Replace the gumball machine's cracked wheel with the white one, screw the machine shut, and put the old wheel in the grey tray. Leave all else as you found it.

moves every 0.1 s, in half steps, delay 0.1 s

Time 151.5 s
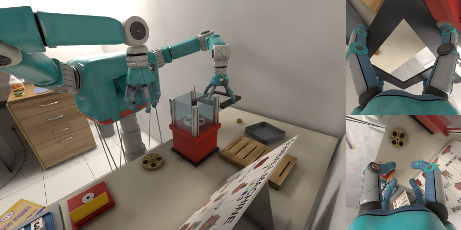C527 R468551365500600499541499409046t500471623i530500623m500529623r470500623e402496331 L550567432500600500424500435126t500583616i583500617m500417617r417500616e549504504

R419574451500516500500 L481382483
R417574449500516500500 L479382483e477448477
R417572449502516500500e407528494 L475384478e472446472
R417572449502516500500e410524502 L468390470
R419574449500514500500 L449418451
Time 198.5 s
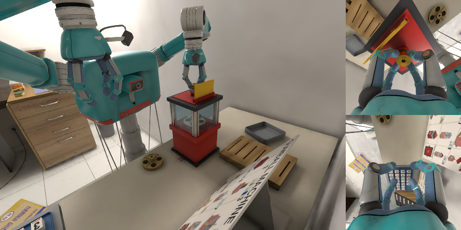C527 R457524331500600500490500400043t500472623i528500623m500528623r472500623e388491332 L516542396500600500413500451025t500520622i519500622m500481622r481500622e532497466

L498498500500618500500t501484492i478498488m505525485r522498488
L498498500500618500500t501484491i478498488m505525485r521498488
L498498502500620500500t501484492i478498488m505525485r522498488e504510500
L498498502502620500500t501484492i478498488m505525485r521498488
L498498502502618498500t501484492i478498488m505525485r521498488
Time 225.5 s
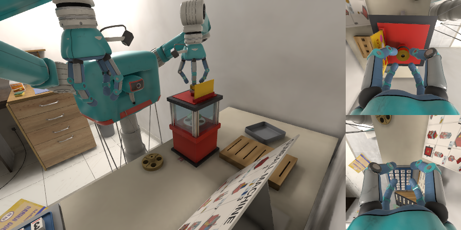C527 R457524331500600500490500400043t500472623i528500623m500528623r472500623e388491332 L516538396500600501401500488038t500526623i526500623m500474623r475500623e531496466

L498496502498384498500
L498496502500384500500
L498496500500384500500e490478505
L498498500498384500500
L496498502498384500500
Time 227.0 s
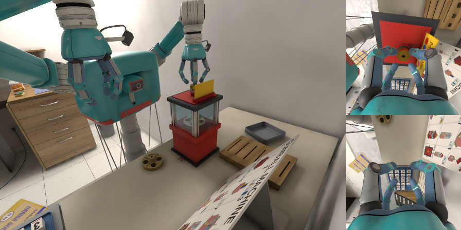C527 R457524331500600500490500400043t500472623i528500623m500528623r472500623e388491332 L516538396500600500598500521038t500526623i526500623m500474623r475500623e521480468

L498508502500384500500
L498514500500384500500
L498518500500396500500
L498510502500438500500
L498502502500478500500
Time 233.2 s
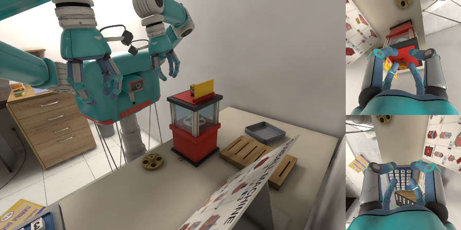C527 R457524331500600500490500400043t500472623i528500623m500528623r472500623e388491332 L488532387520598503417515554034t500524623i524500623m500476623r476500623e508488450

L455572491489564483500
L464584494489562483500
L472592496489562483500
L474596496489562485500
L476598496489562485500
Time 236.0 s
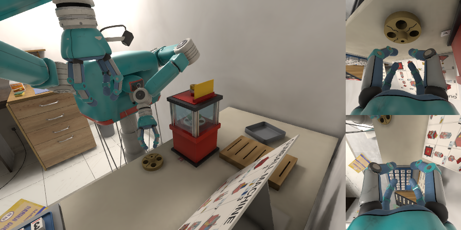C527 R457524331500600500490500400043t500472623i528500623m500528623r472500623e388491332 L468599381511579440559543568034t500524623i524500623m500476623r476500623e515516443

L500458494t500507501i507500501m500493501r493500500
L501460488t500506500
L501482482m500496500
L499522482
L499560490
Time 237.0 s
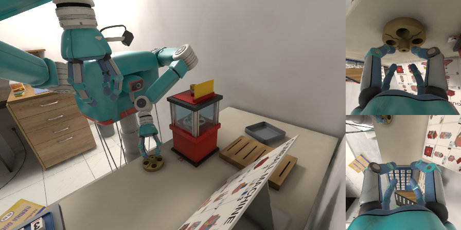C527 R457524331500600500490500400043t500472623i528500623m500528623r472500623e388491332 L468608377511579440559543568047t500530623i531500624m500470623r469500623e512525441

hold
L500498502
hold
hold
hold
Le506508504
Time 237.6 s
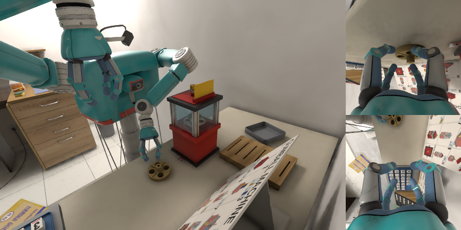C527 R457524331500600500490500400043t500472623i528500623m500528623r472500623e388491332 L468610377511579440559543568047t500530623i531500624m500470623r469500623e512525441

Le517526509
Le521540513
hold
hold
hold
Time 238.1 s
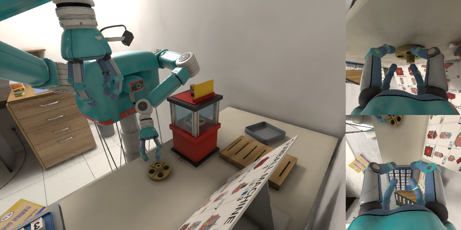C527 R457524331500600500490500400043t500472623i528500623m500528623r472500623e388491332 L468610377511579440559543568047t500530623i531500624m500470623r469500623e515531443

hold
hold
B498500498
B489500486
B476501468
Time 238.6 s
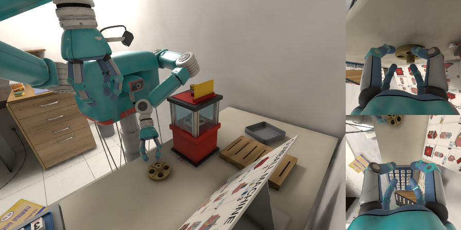C527 R455524331499600501489500401043t500472623i528500623m500528623r472500623e385491334 L467610377510579440560543567047t500530623i531500624m500470623r469500623e514531443

R486494507 L490494505 B467501456
B465499455
L500498500 B472497459
B486497470
hold
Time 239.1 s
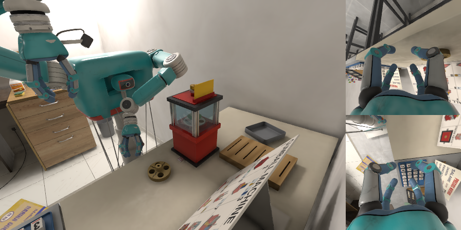C527 R427524339500600500477500403043t500472623i528500623m500528623r472500623e359491349 L444610383503579439568543559047t500530623i531500624m500470623r469500623e500531442

R506498498 L504500498
hold
hold
R496498502
L502498500
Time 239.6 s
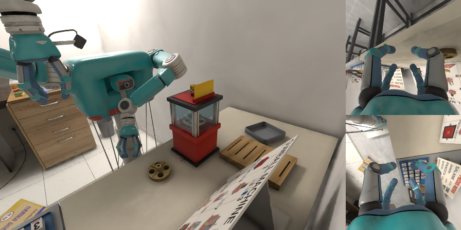C527 R426524339500600500476500403043t500472623i528500623m500528623r472500623e358491350 L444610383502579439569543559047t500530623i531500624m500470623r469500623e500531441

hold
R498496502
hold
L502496500500498500500 B500500500
L517488491500488500500
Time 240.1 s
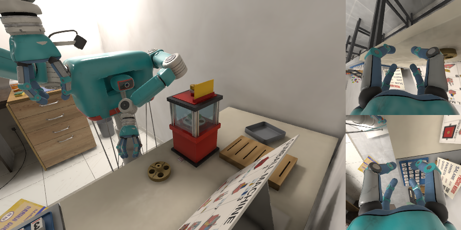C527 R427524339500600500476500403043t500472623i528500623m500528623r472500623e358491349 L444610382503579439568543559047t500530623i531500624m500470623r469500623e500531441

L537474480500474500500
R498498502 L560462468500460500500
L580454459500448500500
L589458454498442500500
L589468454498442500500
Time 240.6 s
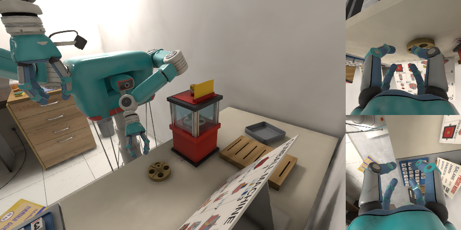C527 R427524339500600500476500403043t500472623i528500623m500528623r472500623e358491349 L462601373526579444541544580047t500530623i531500624m500470623r469500623e501527442

L572480463500454500500
L550490475500470498500
L525496488500484498500
hold
hold
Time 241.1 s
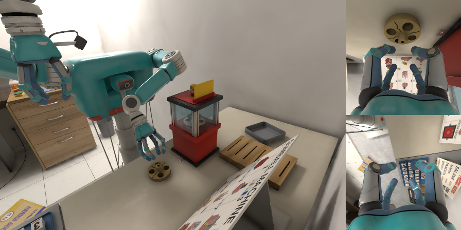C527 R427524339500600500476500403043t500472623i528500623m500528623r472500623e358491349 L475599367539579453519543588047t500530623i531500624m500470623r469500623e499527441

L498496500
hold
hold
hold
L500476500
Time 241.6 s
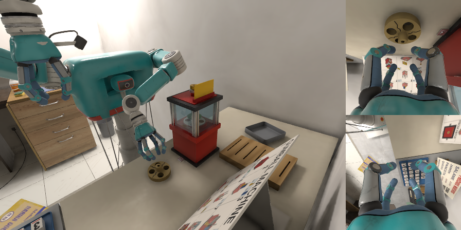C527 R427524339500600500476500403043t500472623i528500623m500528623r472500623e358491349 L475599367539579453519543588047t500530623i531500624m500470623r469500623e499527441

L504458496
L509460487
L511480481
L511522483
L507560490e492548497
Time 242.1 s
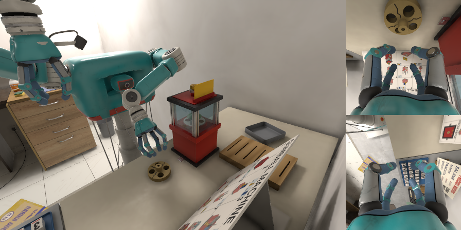C527 R427524339500600500476500403043t500472623i528500623m500528623r472500623e358491349 L477594364539579453519543588047t500530623i531500624m500470623r469500623e499525441

L502568498e490552497
L500554500e492544499
L500542502e492532499
L498532500
L498516500
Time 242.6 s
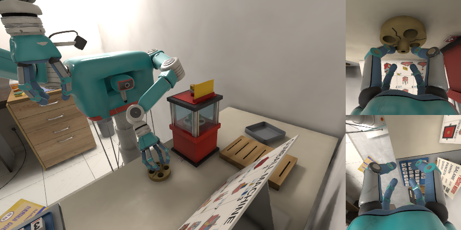C527 R427524339500600500476500403043t500472623i528500623m500528623r472500623e358491349 L477609363539579453519543588047t500530623i531500624m500470623r469500623e497536440

hold
L500498502
hold
hold
hold
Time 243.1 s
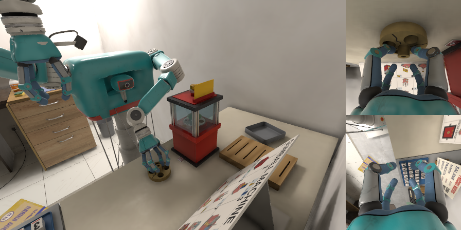C527 R427524339500600500476500403043t500472623i528500623m500528623r472500623e358491349 L477610363539579453519543588047t500530623i531500624m500470623r469500623e496536440

Lt500492500i491500500m500509500r509500500
Lt500489500i487500500m500512500r513500500
Lt500489500m500512500
Lt500497499i493500498m500506498r506500498
Lt500494496i489500494m500508495r508500495
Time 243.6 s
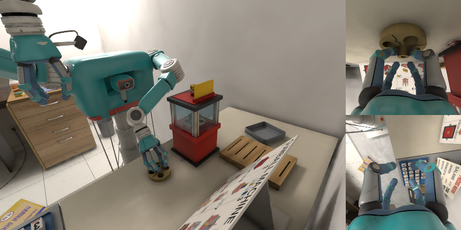C527 R427524339500600500476500403043t500472623i528500623m500528623r472500623e358491349 L477610363539579453519543588028t500522624i523500625m500481623r480500623e496536440

Lt500490495i483500491m500512493r512500493
Lt500489495i485500492
Lt500488495i485500493m500508496r508500496
L498488502t500489496m500504499r504500499
L498470502
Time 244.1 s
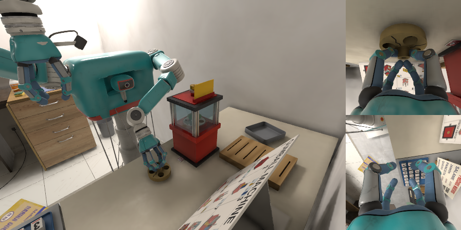C527 R427524339500600500476500403043t500472623i528500623m500528623r472500623e358491349 L477610363539579453519543588016t500522622i521500623m500492617r492500617e497536440

L500446502m500501500r501500500
L500424502
L502404504
L505390510
L507380512
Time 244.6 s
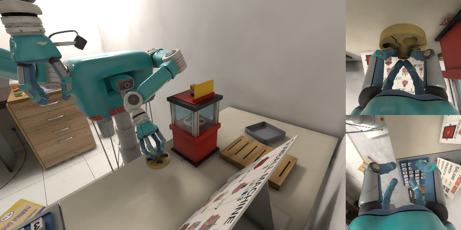C527 R427524339500600500476500403043t500472623i528500623m500528623r472500623e358491349 L478592364539579453519543588016t500522623i521500623m500492617r492500617e500526441

L507376512
L507376512e517436521
L507376512
L509378511t500489495i485501494
L507378512i485501494
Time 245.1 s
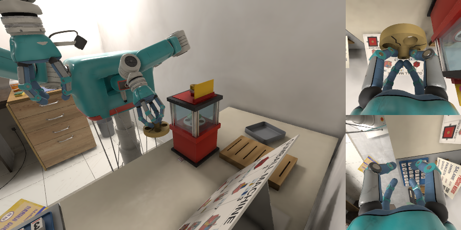C527 R427524339500600500476500403043t500472623i528500623m500528623r472500623e358491349 L481556367539579452519543588016t500522623i521500623m500492617r492500617e505503448

L511380513i485501494
L519380515i485501493
L535388522500498500500i485502493
L556400530500496500500i485502493
L575420537500494500500i485502493
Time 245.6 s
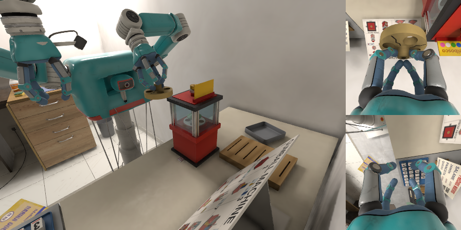C527 R427524339500600500476500403043t500472623i528500623m500528623r472500623e358491349 L487529371539579453519543588016t500521623i521500623m500492617r492500617e506491454

L591442544500492500500i485502493
L601464548500490500500i485502493
L609482549500490500500i485502493
L609494549500490500500i485502493
L609498547500490500500i485502493
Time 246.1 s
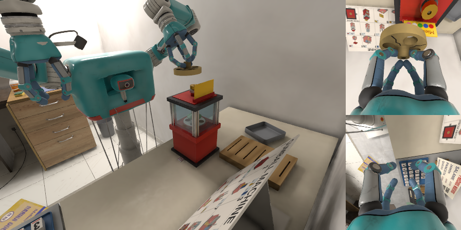C527 R427524339500600500476500403043t500472623i528500623m500528623r472500623e358491349 L516518384543579456511543589016t500521623i521500623m500492617r492500617e523487473

L609496547500490500500i485502493
L609496547500490500500i485502493
L609502549500490498500i485502493
L609508549500490498500i485502493
L605520547500488500500i485502493
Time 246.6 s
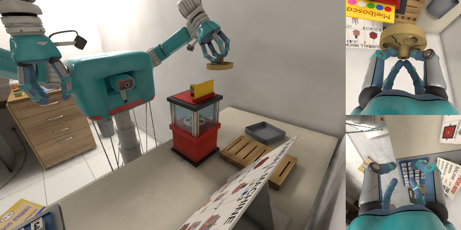C527 R427524339500600500476500403043t500472623i528500623m500528623r472500623e358491349 L546519397547579460503543590016t500521623i521500623m500492617r492500617e534492488

L603530543500484500500i485502493
L599546540500480500500i485502493
L593558536500474500500i485502493
L586570535500470500500i485503493
L578580529500468498500i485503493
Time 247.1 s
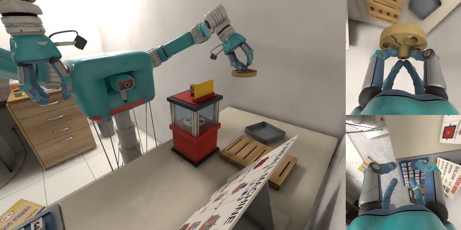C527 R427524339500600500476500403043t500472623i528500623m500528623r472500623e358491349 L571531406553579470487543589016t500521623i521500623m500492617r492500617e539498494

L574586527500468498500i485503493
L570586526500470500500i485503493
L570586528500472500500i485503493
L572586527500472500500i485503493
L566586524500472500500i485503493
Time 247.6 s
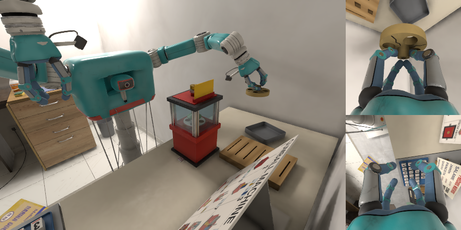C527 R427524339500600500476500403043t500472623i528500623m500528623r472500623e358491349 L593558415560579488460543581016t500521623i521500623m500492617r492500617e542512492

L553580517500476498500i485503493
L541572511500484498500i485503493
L529564508i485503493
L520560505500498500500i485503493
L518560503i485503493
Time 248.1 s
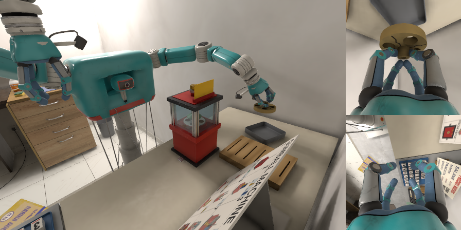C527 R427524339500600500476500403043t500472623i528500623m500528623r472500623e358491349 L604578418561579496450543575016t500521623i521500623m500492617r492500617e542524485

L516560499i485503493
L514560499i485503493
L512556499i485503493
L510548499i485503493
L506530500i485503493
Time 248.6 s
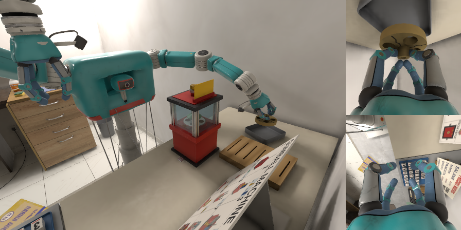C527 R427524339500600500476500403043t500472623i528500623m500528623r472500623e358491349 L608593417561579496450543575016t500521623i521500623m500492617r492500617e540532481

L502512502i485504494
Li485504494
Li485504494
Li485504493
Li485504493
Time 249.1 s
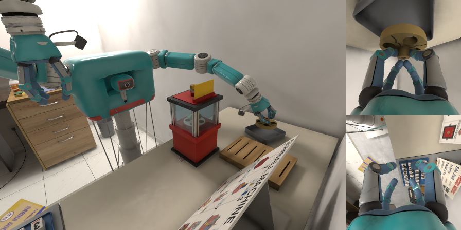C527 R427524339500600500476500403043t500472623i528500623m500528623r472500623e358491349 L609596417561579496450543575016t500521622i521500623m500492617r492500617e539535480

Li485504493
Li485504493
Li485504494
Li486504494
Li486504494
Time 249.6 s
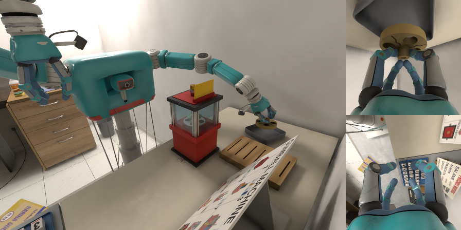C527 R427524339500600500476500403043t500472623i528500623m500528623r472500623e358491349 L609596417561579496450543575016t500521622i521500623m500492617r492500617e539535480

L498504498i485504493
L496520496i485504493
L496536494i486504494
L496542496i486504494
L498538500i486504494
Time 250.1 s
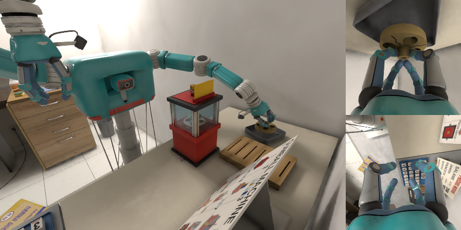C527 R427524339500600500476500403043t500472623i528500623m500528623r472500623e358491349 L609602416561579496450543575016t500521622i521500623m500492617r492500617e538538477

L498530502t499489495i486504494
L498520502i486504494
L498516502i486504494
L500508502i486504494
Lt499489495i486504494
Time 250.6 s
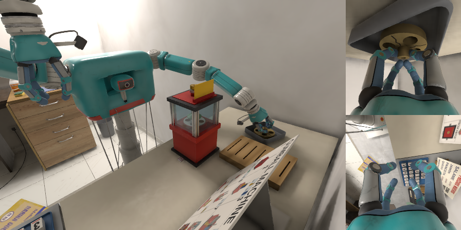C527 R427524339500600500476500403043t500472623i528500623m500528623r472500623e358491349 L609610416561579496450543575016t500521622i521500623m500492617r492500617e535544474

Lt499489495i486504493
L498498500t499489495i486504493
Lt499489495i486504493
Lt499489495i486504494
L498498502t500494498i493502498
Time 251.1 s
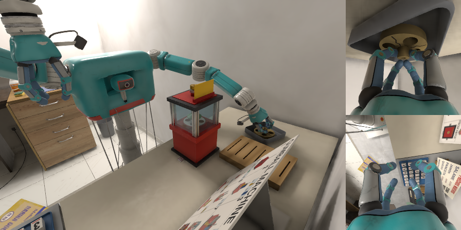C527 R427524339500600500476500403043t500472623i528500623m500528623r472500623e358491349 L609610416561579496450543575015t500521622i521500623m500492617r492500617e535544474

Lt500501500i499500500m500501500r501500500
Lt500502500i501500500m500498500r498500500
Lt500503500i502500500m500497501r497500501
Lt500503500i504500500m500495501r495500501
Lt500508500i508500500m500487503r487500503
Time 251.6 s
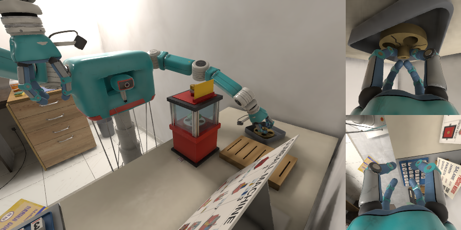C527 R427524339500600500476500403043t500472623i528500623m500528623r472500623e358491349 L608610416561579496450543575021t500524623i524500623m500490618r489500618e535544474

Lt500509501i509500500m500484504r484500504
Lt500507501i507500500m500485504r485500504
Lt500506501i505500500m500489503r489500503
Lt500506501i504500500m500493502
L498488502r496500501
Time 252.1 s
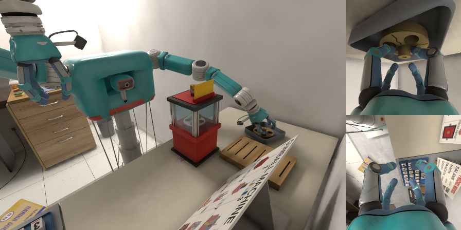C527 R427524339500600500476500403043t500472623i528500623m500528623r472500623e358491349 L608610416561579495450543575043t500530622i530500623m500473622r473500622e535544474

L498468502t500506501
L496446502t500502500i500500501
L490430503t500497500i498500500m500499500r499500500
L474422504t500496500i498500500
L452418505
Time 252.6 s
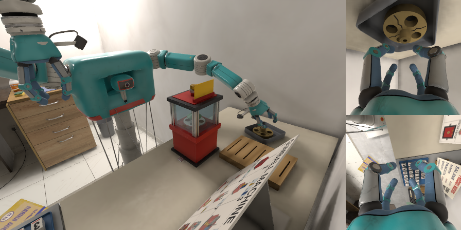C527 R427524339500600500476500403043t500472623i528500623m500528623r472500623e358491349 L606596416561579495450543575049t500532623i532500623m500470623r470500623e540534481

L440420506
L438424508
L448438505
L462454504
L478472501
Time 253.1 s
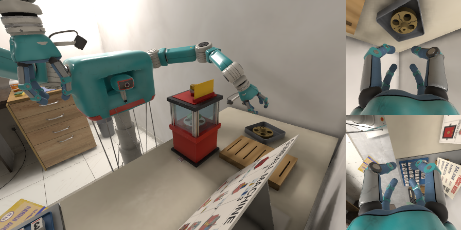C527 R427524339500600500476500403043t500472623i528500623m500528623r472500623e358491349 L593580417562579495450543575048t500531623i531500623m500470623r470500623e543522489

hold
L498496500498500500500
L498498502
hold
hold
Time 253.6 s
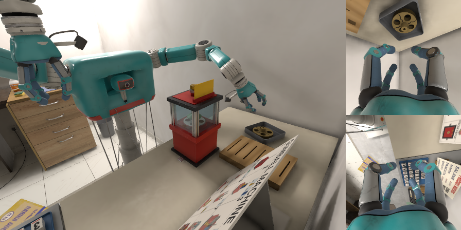C527 R427524339500600500476500403043t500472623i528500623m500528623r472500623e358491349 L591578418561579495450544575048t500531623i531500623m500470623r470500623e543520490

hold
hold
hold
hold
hold
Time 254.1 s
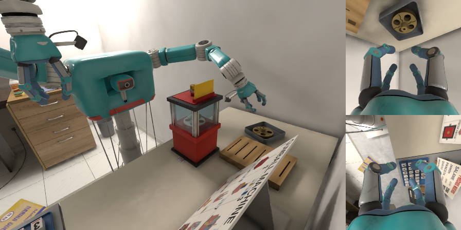C527 R427524339500600500476500403043t500472623i528500623m500528623r472500623e358491349 L591578418561579495450544575048t500531623i531500623m500470623r470500623e543520490

hold
hold
hold
hold
hold
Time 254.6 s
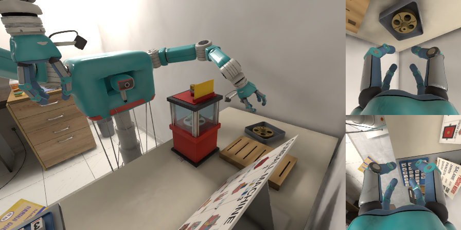C527 R427524339500600500476500403043t500472623i528500623m500528623r472500623e358491349 L591578418561579495450544575048t500531623i531500623m500470623r470500623e543520490

done
